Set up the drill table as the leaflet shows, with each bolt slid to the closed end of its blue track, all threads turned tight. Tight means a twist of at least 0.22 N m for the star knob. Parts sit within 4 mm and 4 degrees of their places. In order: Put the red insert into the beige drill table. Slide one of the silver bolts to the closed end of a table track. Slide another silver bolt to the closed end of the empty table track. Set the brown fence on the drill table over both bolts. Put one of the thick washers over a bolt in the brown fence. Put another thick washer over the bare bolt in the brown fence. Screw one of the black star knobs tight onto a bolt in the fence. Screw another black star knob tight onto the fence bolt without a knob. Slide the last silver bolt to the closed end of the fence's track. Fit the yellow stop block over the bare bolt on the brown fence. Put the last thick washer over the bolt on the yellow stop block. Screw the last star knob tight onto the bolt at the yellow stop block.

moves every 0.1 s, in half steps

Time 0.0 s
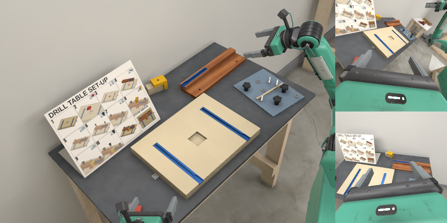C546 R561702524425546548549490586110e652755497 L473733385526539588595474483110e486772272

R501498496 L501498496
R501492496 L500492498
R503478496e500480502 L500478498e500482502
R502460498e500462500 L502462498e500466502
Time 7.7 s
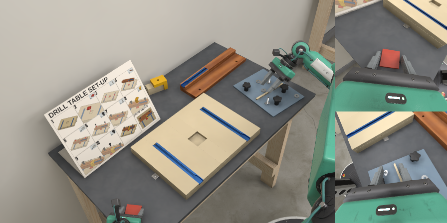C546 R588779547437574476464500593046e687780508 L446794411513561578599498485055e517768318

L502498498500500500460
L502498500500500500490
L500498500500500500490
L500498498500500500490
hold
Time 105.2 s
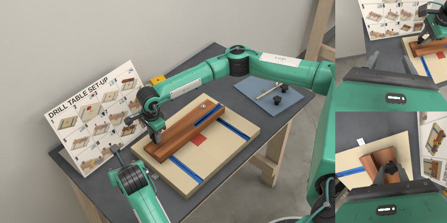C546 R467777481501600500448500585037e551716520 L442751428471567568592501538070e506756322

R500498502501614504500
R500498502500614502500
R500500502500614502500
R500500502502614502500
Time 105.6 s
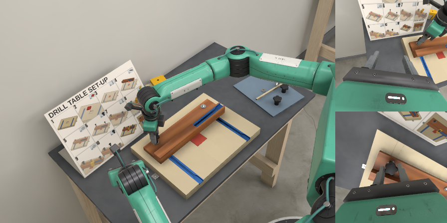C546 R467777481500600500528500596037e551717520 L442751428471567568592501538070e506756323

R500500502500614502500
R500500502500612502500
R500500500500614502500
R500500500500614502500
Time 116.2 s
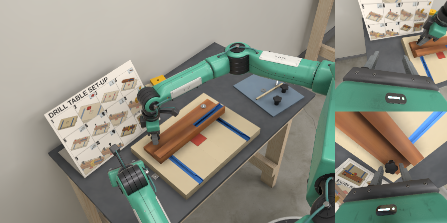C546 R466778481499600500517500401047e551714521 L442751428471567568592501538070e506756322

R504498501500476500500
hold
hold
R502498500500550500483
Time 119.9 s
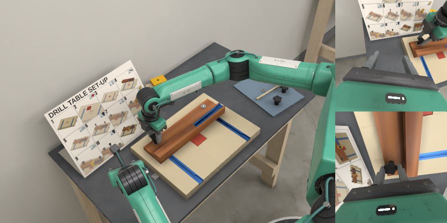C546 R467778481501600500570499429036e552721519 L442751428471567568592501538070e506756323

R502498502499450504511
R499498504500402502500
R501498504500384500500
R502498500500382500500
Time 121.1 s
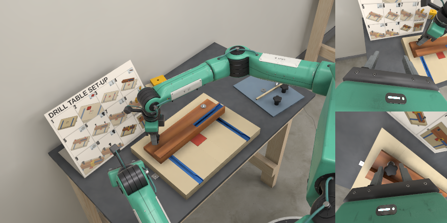C546 R467778481500600501493499600047e552717520 L442751428471567568592501538070e506756322

R502498500498382500500
R502498500500382500500
R504498501500382500500
R504498501500380500500
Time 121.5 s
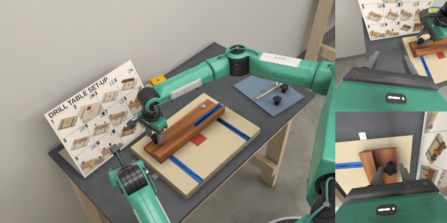C546 R466778481500600500419500558047e551716520 L442751428471567568592501538070e506756322

R502498502500382500500
R502498500500380500500
R502498500500382498500
R504498501500382498500
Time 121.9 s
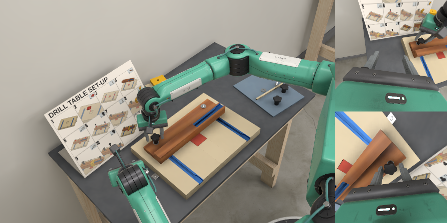C546 R466778481500600500403500475047e551716520 L442751428471567568592501538070e506756322

R504498501500382500500
R504498501500382500500
R502496500500382500500
R502498500500382500500
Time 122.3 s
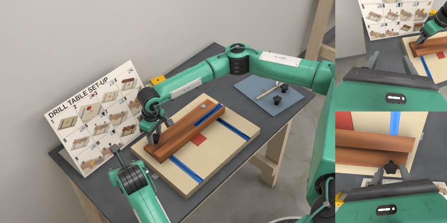C546 R466778481500600500457500410047e551715520 L442751428471567568592501538070e506756322

R502498500500382500500
R502498500500388500500
R502498500500430500500
R504498501500474500500
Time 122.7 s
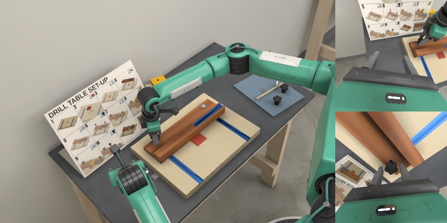C546 R466778481499600500520500402047e551714521 L442751428471567568592501538070e506756322

R504498501
R504498501500500500500
hold
R502498500500508500483
R502498500500548500500
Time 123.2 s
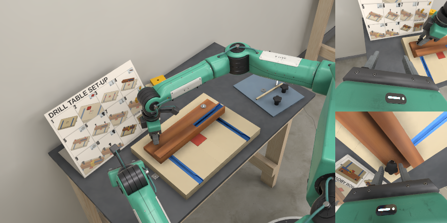C546 R466778481499600500518500402036e551714521 L442751428471567568592501538070e506756322

R502498500500592500500
R502498500500614500500
R502498498500620502493
R502498498500620502504
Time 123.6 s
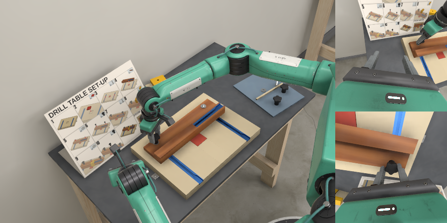C546 R467778482500600501445501417036e551715520 L442751428471567568592501538070e506756323

R500500498499618504500
R500500498499618504500
R500498498499618504500
R498498500499620504500
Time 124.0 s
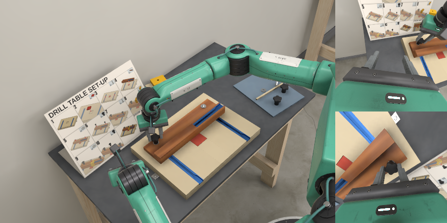C546 R467778482501600501401501489036e551716520 L442751428471567568592501538070e506756323

R498500500499618504500
R498500500499620504500
R498500502499620504500
R498500502500618502500
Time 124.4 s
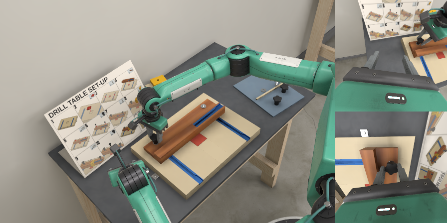C546 R467778481500600500428500570036e551717520 L442751428471567568592501538070e506756323

R498500502500618502500
R498500502500620502500
R498500502500620502500
R498500502500620502500
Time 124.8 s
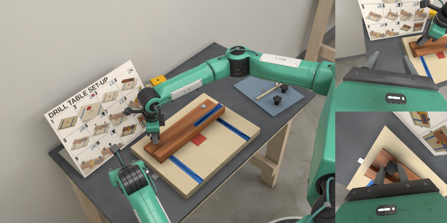C546 R467778481501600500507499600036e551718520 L442751428471567568592501538070e506756323

R497500504500618502500
R497500504499618504500
R497500504501620504500
R497500504502620502500
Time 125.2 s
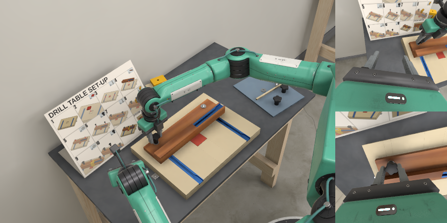C546 R467778481501600500581499558036e551719520 L442751428471567568592501538070e506756323

R499500504500620502500
R500500502501618504500
R500500502501618504500
R500500502501620504500
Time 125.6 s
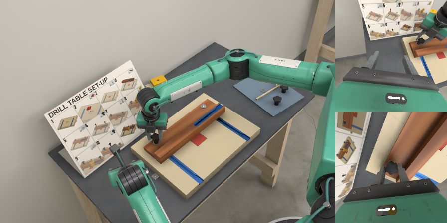C546 R467778481501600500597500475036e551720520 L442751428471567568592501538070e506756323

R500500502500612502500
R502500502500570502500
R502500502500526502500
hold
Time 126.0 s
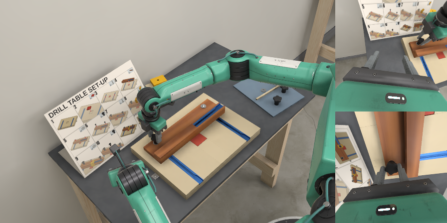C546 R467778481500600500570500429036e552722520 L442751428471567568592501538070e506756323

hold
R502500502502450500511
R502500502500402500500
R502498500500382500500
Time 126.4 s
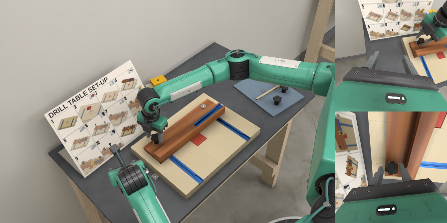C546 R466779481500600500590500457047e552721520 L442751428471567568592501538070e506756322

R502496500500382502500
R504496501500382500500
R504498501500380500500
R502498500500382500500
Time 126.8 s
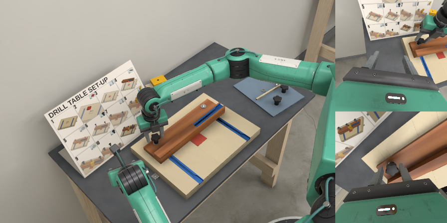C546 R467778481500600501591500542047e552719520 L442751428471567568592501538070e506756322

R502498500500382500500
R502498500500382500500
R502498500500380500500
R504498501500382500500
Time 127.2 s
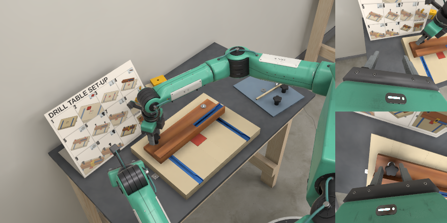C546 R466778481500600501526499597047e552718520 L442751428471567568592501538070e506756322

R504498501500382500500
R502498500500382498500
R502498500500382498500
R502498500500382500500
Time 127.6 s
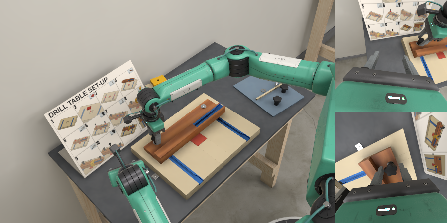C546 R466778481500600501442499581047e551717520 L442751428471567568592501538070e506756322

R504498501498382500500
R504498501498380500500
R502498502500382500500
R502498500500380500500
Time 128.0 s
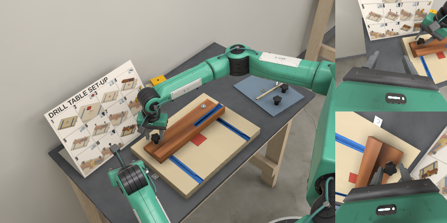C546 R466778482499600500400499507047e551716521 L442751428471567568592501538070e506756322

R502498500500382498500
R504498501500382500500
R504496501500382500500
R504496501500380500500
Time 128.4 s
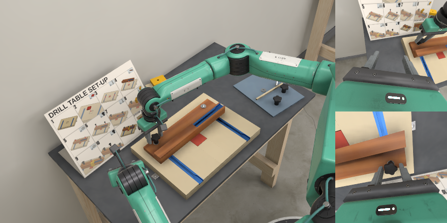C546 R467778481500600500431500428047e551715521 L442751428471567568592501538070e506756322

R502498500500382500500
R502500500500382500500
R502498500500388498500
R502498500500430498500
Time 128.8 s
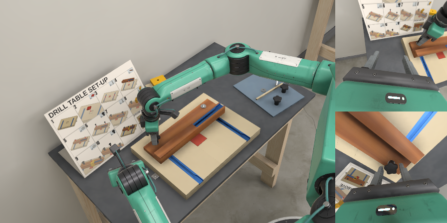C546 R466778481500600500510500400047e551714520 L442751428471567568592501538070e506756322

R504498501500476500500
hold
hold
R502498500500548500479
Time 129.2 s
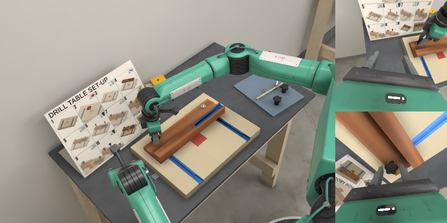C546 R467778481500600500520500402047e551714520 L442751428471567568592501538070e506756322

R502498500500598500500
R502498500500618502500
R502498500500618502500
R502498498500618502500
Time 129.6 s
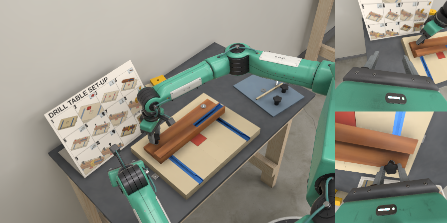C546 R467778482500600501445500416037e551715520 L442751428471567568592501538070e506756322

R500498498500620502500
R500498498500620502500
R500498498499618504500
R498498498499620504500
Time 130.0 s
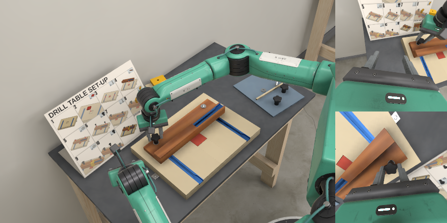C546 R467778482501600501401501489037e551716520 L442751428471567568592501538070e506756323

R498498498499618504500
R498498498501618504500
R496498497501618504500
R496498497501622504500
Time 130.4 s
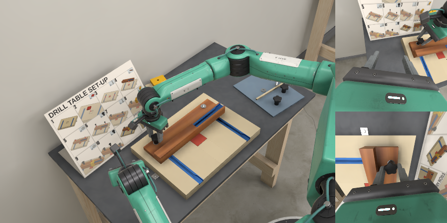C546 R467778482501600500427501568037e551717520 L442751428471567568592501538070e506756323

R496498499501618504500
R504498503500452498500
hold
hold
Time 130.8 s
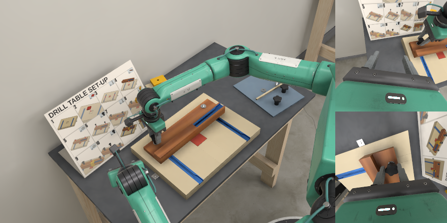C546 R467778481501600501434500575035e551717520 L442751427471567568592501538070e506756322

hold
hold
R505498505500516500500
R505498505500532500500
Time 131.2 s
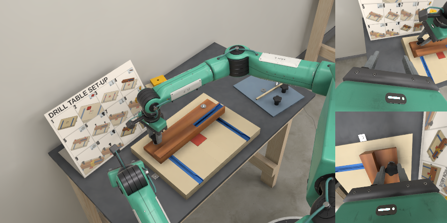C546 R467778481500600501432500573035e551717520 L442751427471567568592501538070e506756322

R505498505500534500500
R505498505500528500500
R505498505500522498500
R505498505500514498500
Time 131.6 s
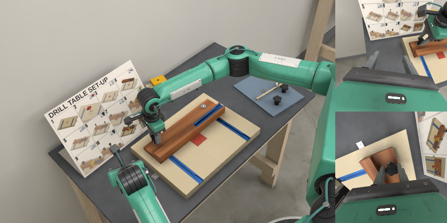C546 R467778481501600500448500585035e551717520 L442751428471567568592501538070e506756322

hold
R505498505500504500500
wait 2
R504498501500500500500
hold
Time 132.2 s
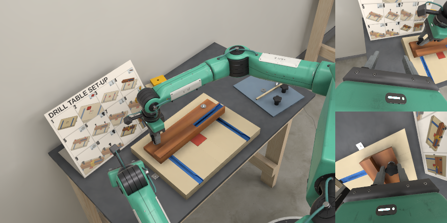C546 R467778481501600500450500586035e551717520 L442751428471567568592501538070e506756322

hold
hold
R504498503500500500515
hold
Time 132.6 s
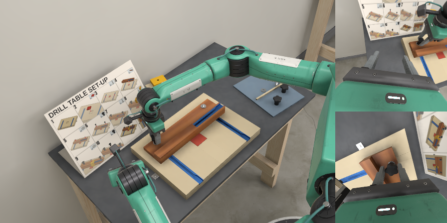C546 R467778481501600500450500586049e551717520 L442751428471567568592501538070e506756322

hold
hold
R506490501
R515472507
R528460517500496500500
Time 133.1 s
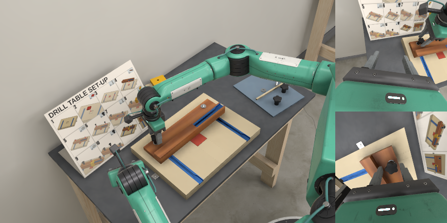C546 R468776481501600500450500586050e552716521 L442751428471567568592501538070e506756322

R545462524500492500500
R560472530500488500506
R571480534500486500500
R585484540500482498500
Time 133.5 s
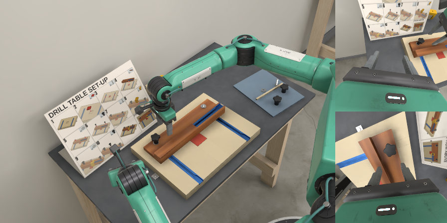C546 R479770487500600501443500582056e561713533 L442751428471567568592501538070e506756322

R599488549498478498500
R611490555498476500500
R612492555500476500500
R614496556500476498500
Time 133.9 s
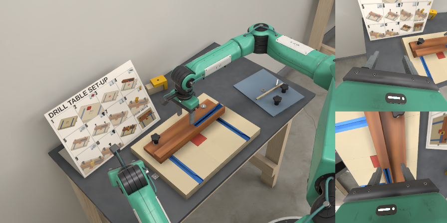C546 R501768499500600501430499571056e579712549 L442751428471567568592501538070e506756322

R612498555498476498500
R612498555498476498500
R614498556500476498500
R614498556500476500500
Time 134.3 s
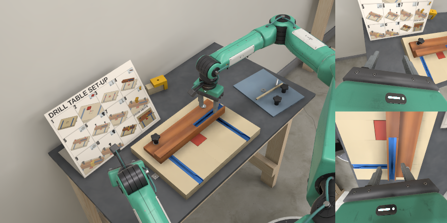C546 R525768511500600501418500558056e603712561 L442751428471567568592501538070e506756323

R612498555498476500500
R614500556498476498500
R614500556500476498500
R613498553500476500500
